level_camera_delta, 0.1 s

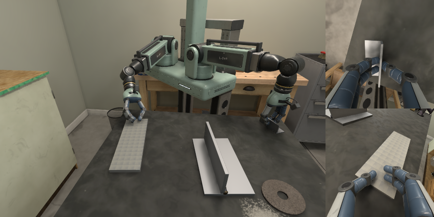R -129 425 669, 23 60 -77, -84 -27 -47, 15, tips 0 -16 145, 12 17 146, -12 16 147. L 451 426 627, -1 100 6, -97 0 -24, 1, tips 0 10 146, 12 -8 147, -12 -8 147. Camera 1405, -1 49 87, 100 2 0

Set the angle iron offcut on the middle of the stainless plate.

R498507499501500501509t500492503i500500500m500501500 L499500499500500500499t500478488i500514492m500515492
